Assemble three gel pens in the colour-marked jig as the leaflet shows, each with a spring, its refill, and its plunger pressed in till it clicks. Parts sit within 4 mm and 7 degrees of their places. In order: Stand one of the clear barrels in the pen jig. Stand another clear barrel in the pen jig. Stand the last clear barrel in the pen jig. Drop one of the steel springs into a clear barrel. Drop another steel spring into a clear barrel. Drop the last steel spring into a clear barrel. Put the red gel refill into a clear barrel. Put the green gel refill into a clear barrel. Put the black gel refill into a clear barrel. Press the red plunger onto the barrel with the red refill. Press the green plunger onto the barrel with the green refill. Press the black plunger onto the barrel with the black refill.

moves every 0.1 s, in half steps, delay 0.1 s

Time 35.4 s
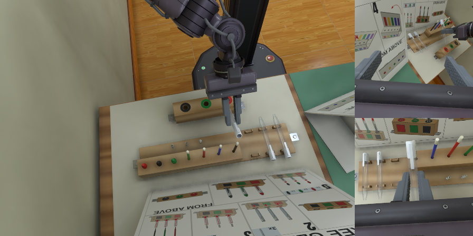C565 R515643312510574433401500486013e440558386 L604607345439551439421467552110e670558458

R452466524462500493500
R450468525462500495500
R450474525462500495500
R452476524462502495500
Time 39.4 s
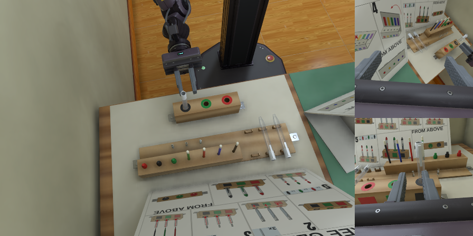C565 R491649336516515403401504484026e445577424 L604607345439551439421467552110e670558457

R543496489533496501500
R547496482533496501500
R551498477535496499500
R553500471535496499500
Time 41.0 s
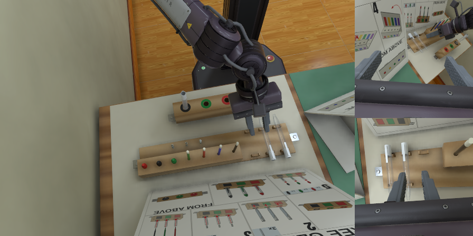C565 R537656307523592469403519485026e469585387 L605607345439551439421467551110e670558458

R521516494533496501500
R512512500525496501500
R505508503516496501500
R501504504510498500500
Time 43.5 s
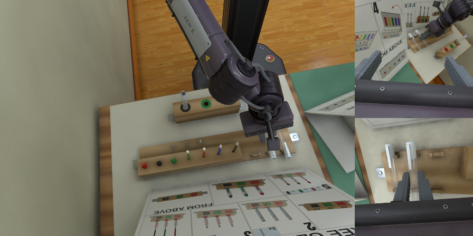C565 R541660306523596485403521485013e478585380 L605608345439551439421467552110e670558458

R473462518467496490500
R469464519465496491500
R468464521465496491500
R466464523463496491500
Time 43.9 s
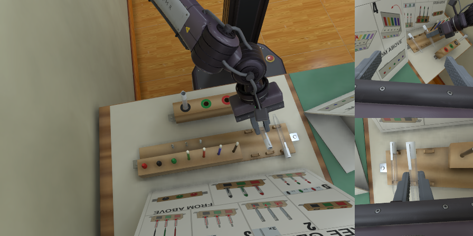C565 R535652310529588463405522477013e459583395 L604607345439551439421467552110e670558458

R462464526463498491500
R459466531463498491500
R455466530463496491500
R455466530463496491500e448458557
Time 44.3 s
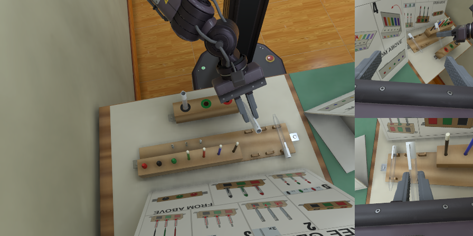C565 R527644316536573442407521469013e443574408 L604607345439551439421467552110e670558458

R455468530463498491500
R453470530464498493500
R455472530464496493500
R457476529463498491500
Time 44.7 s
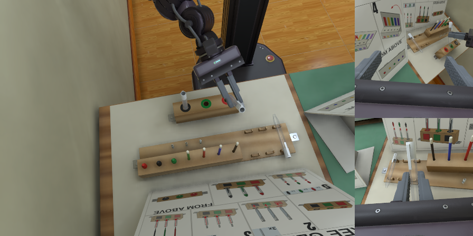C565 R517637322542553426409518461013e435565418 L604607345439551439421467552110e670558457

R457480527463498491500
R459484527464498493500
R464488524464498493500
R468492521463498491500
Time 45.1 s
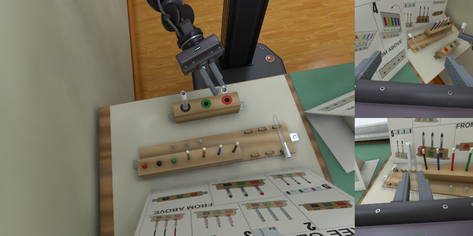C565 R509633328546528416411512456013e434563424 L604607345439551439421467552110e670558457

R473496516463498491500
R476500513464496493500
R484506509466496493500
R491510504468498492500
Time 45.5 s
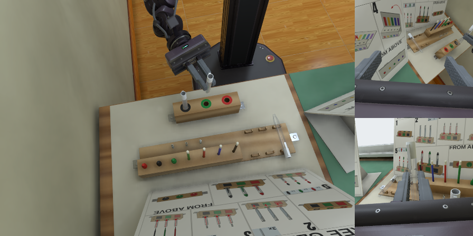C565 R503632331549502413413505451013e440571428 L604607345439551439421467552110e670558457

R498516498474500495500
R501520496485500497500
R501512496493500497500
hold
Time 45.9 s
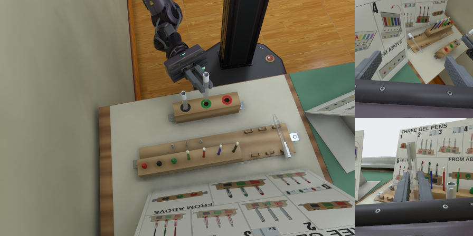C565 R503636331550486414414500450013e449580428 L604607345439551439421467551110e670558457

hold
R498500502
hold
R500500502
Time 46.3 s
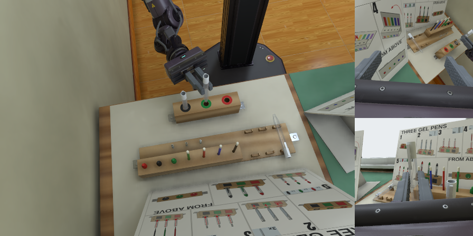C565 R502636331550485414414500450013e449580428 L604607345439551439421467552110e670558457

R500510500
R500520500
R500524500
R500528500
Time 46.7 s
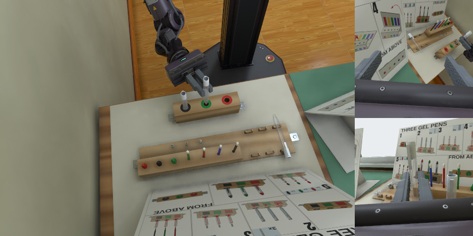C565 R502640330550485414414500450013e452583427 L604607345439551439421467551110e670558457

R500534502
R500540502
R498540502
R498532500500500500513
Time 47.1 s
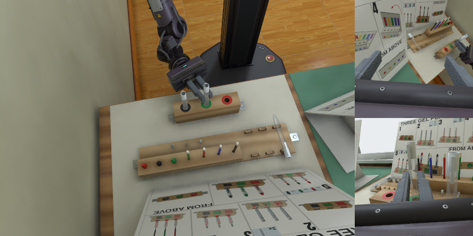C565 R503648330550485415414500450013e459588426 L604607345439551439421467551110e670558457

R500518500
R500506502
hold
hold
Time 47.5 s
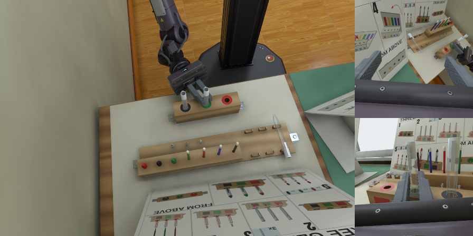C565 R503651330550485415414500450023e462589425 L604607345439551439421467552110e670558457

hold
hold
hold
R489488517502500502500
R480476533507500503500
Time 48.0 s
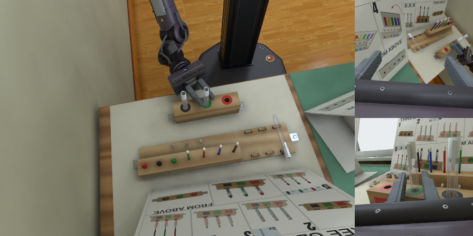C565 R502650331550486414414500450026e459588426 L605607345439551439421467551110e670558457

R480462541515500503500
R486448540525502503500
R496448529532502506500
R509452516534500505500
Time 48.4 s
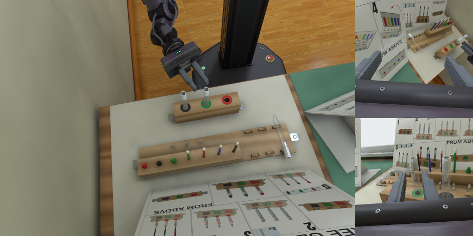C565 R499640339549504413413506451026e440571430 L604607345439551439421467552110e670558457

R523458503534500505500
R533462493534502507500
R542468485534502507500
R549474478534500505500
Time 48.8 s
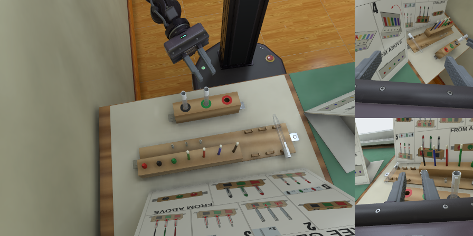C565 R506632338547529417412514455026e430557425 L604607345439551439421467551110e670558457

R553480471534500505500
R556488466536502507500
R559494461536502507500
R563500459534500507500
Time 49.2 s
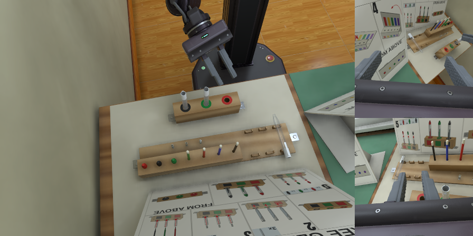C565 R519630330544553428411522461026e431559418 L604607345439551439421467551110e670558457

R565508456536500507500
R564512454536502507500
R562520455534502507500
R559528457536500507500
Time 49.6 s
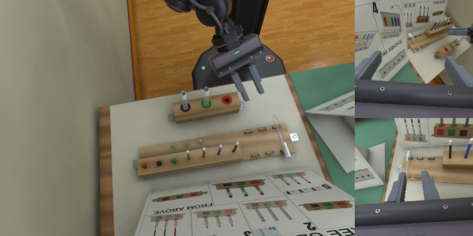C565 R533633319540572443409526469026e443574406 L604607345439551439421467551110e670558457

R556536462536500507500
R552542465536500507500
R547550472536500507500
R538556478536500507500e599518433
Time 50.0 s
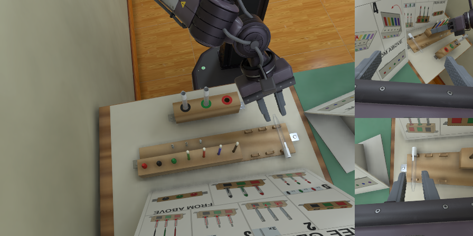C565 R545642310536587465407529477026e464583388 L605607345439551439421467551110e670558458

R528564486534500507500
R519566492532502506500
R510556498526502505500
R503540504517500503500
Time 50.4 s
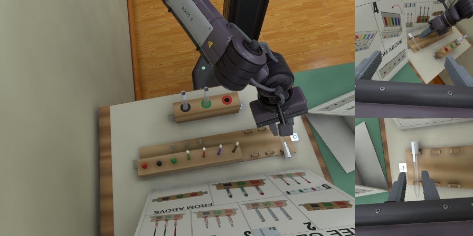C565 R550656308531594487406529485026e481583377 L605607345439551439421467551110e670558458

R496520503509500502500
hold
R498498502
R498500502
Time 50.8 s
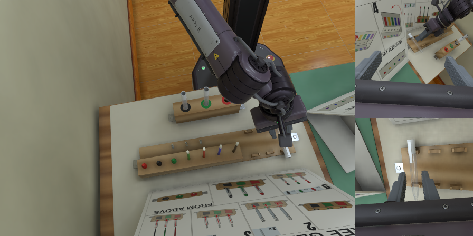C565 R550659308530595491405529486026e483582375 L605607345439551439421467552110e670558458

R498502502
R502514502
R508528500500500498500
R510530498
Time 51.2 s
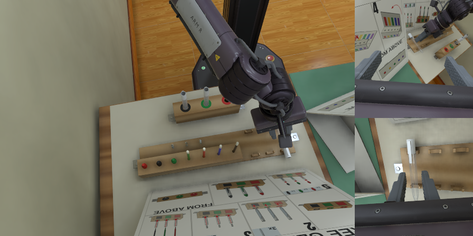C565 R551663308531595491405529486026e485583375 L605607345439551439421467551110e670558458

R508526498500500500474
R504516499
hold
hold
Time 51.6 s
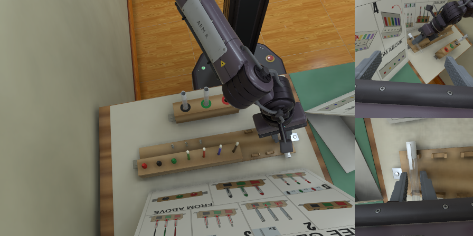C565 R553667307531595491405529486013e487582374 L605607345439551439421467551110e670558458

hold
hold
R498500502
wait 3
R496476503498500498500
R493456506494502499500
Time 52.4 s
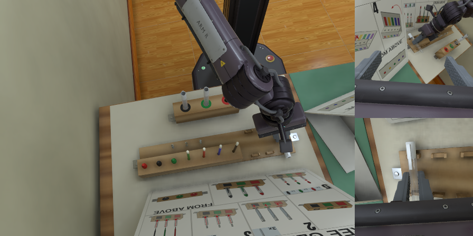C565 R553666308531595491405529486013e486583375 L605607345439551439421467552110e670558458

R487454507483502497500
R481464508473500495500
R478468511466500495500
R477468515464500495500e428504560
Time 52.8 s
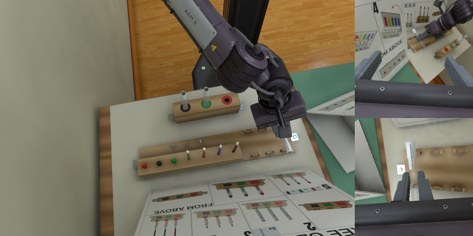C565 R549657309532591476406529482013e472585384 L605607345439551439421467552110e670558458

R475468517464498493500e431498561
R473470518464498493500e430488555
R469470521464500493500
R466470523464500495500
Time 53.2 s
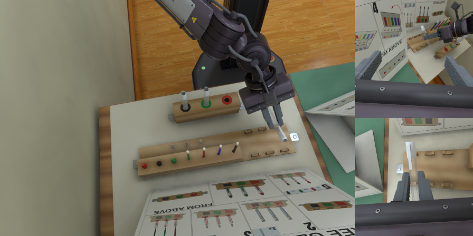C565 R544650312537580453407527474013e457582396 L605607345439551439421467552110e670558458

R464472526464500495500
R464472526464500493500
R462474526464502493500
R462474526464502495500
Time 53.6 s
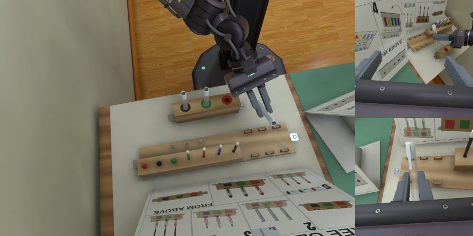C565 R536644318540563434409523467013e446576406 L604607345439551439421467552110e670558458

R462476526462500495500
R462478526462500495500
R462482526462500495500
R466484525464500495500
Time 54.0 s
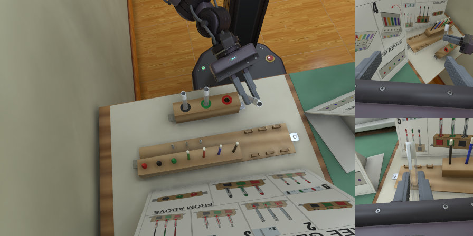C565 R528638324542541419409517462013e441573414 L604607345439551439421467552110e670558457

R468486525464502495500
R470488524464502495500
R474490522462500493500
R477494519464500495500
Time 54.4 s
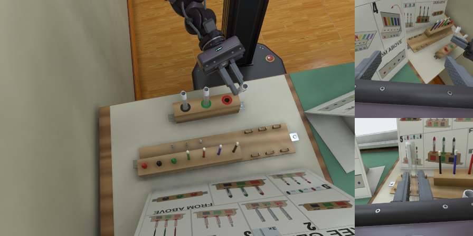C565 R521635329543517411410510458013e443576419 L604607345439551439421467552110e670558457

R481498516466500495500
R484500513466500495500
R490504510473500497500
R493508507483500497500
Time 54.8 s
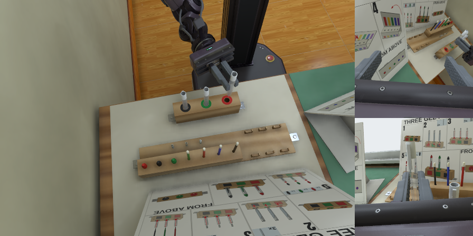C565 R518635332543492410410502457013e451582422 L604607345439551439421467551110e670558457

R497506505491502498500
hold
hold
hold
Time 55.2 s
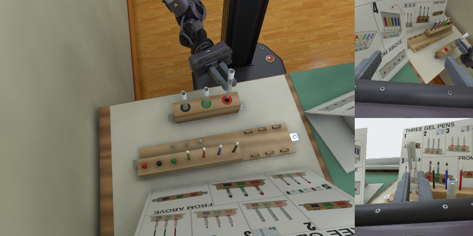C565 R517636333542486410410500457013e454584423 L604607345439551439421467552110e670558457

R498510500500498500500
R500522498
R500526498
R500526500502500502500
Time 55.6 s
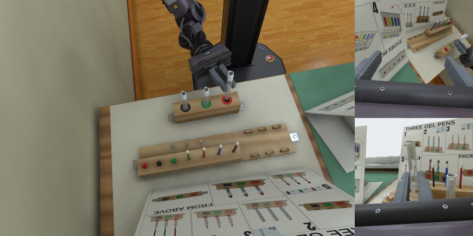C565 R517640332543486411410500456013e456586423 L604607345439551439421467552110e670558457

R500532502
R498540502
R498540502
R498532502500500500513
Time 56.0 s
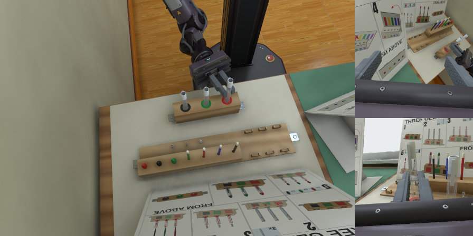C565 R517648332543487411410500456013e463590422 L604607345439551439421467552110e670558457

R500518500
hold
hold
hold
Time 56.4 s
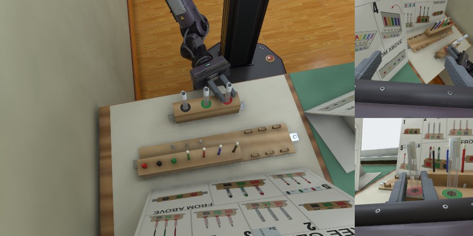C565 R517651332543487411410500456026e466591422 L605607345439551439421467552110e670558457

hold
R498500502
hold
hold
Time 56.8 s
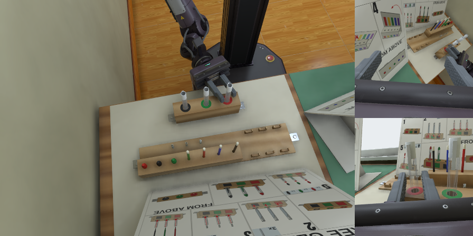C565 R517651332543487411410500456026e466591422 L604607345439551439421467552110e670558457

R491486516502502500500
R482470530506502501500
R474454532515506503500
R471442526525510503492
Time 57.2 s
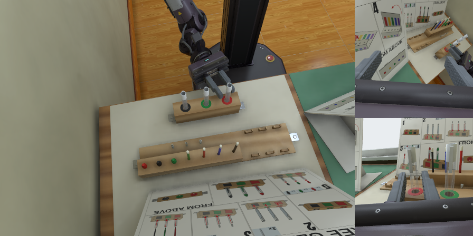C565 R515647336542491410409501458026e455585425 L605607345439551439421467552110e670558457

R473442516531512504500
R476448503533512503500
R477456488533512503500
R478462480534512505500
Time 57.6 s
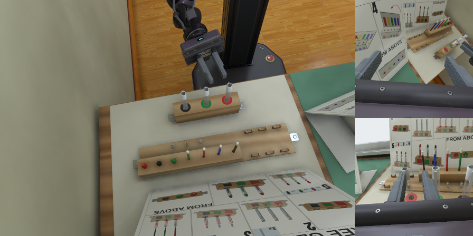C565 R509635338533515407406508468018e438569425 L604607345439551439421467552110e670558457

R478470472532512506500
R479478468531512504500
R480486461533512503500
R481494457536512505500
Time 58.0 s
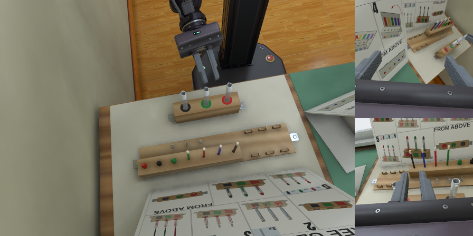C565 R504629331524540411403511479018e431559419 L604607345439551439421467552110e670558457

R482502453534512505500
R484510452534512505500
R486520452534512505500
R484528452534512505500
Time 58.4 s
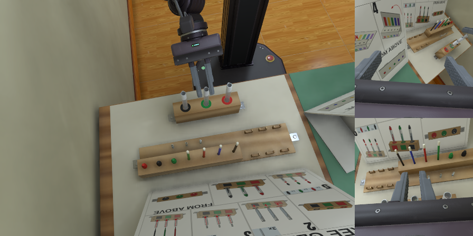C565 R501631320514562423401511491018e431557412 L604607345439551439421467551110e670558457

R487536456536512505500
R488544462536512505500
R489556467536512505500
R490564473536510505500
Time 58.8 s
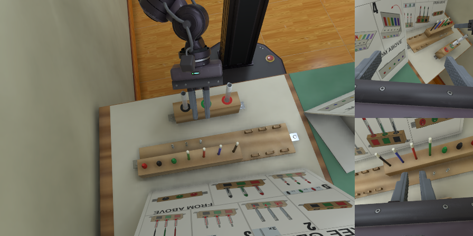C565 R497640310504580441400508503018e439568403 L604607345439551439421467551110e670558457

R494570483534510505500
R496572491532510506500
R500562498525508503500
R500546502519506502500
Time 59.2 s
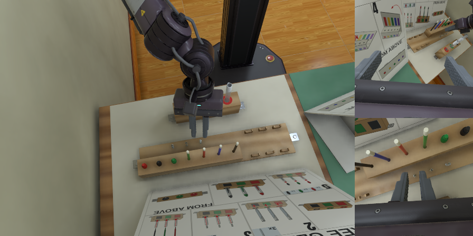C565 R496656306497593462401502513018e452578394 L604607345439551439421467551110e670558458

R499524506
hold
hold
hold
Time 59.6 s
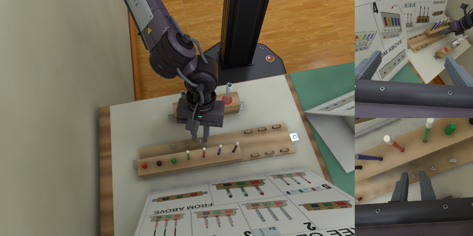C565 R496660306495595468401500515018e455579392 L604607345439551439421467552110e670558458

R500512500500502500500
R502524498
R500526500
R498520500500500500482
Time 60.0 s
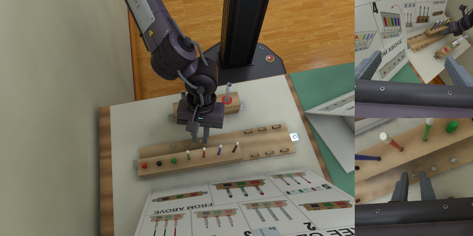C565 R496664306495595468401500515018e456580391 L604607345439551439421467551110e670558458

R500512502
R500504502
hold
hold
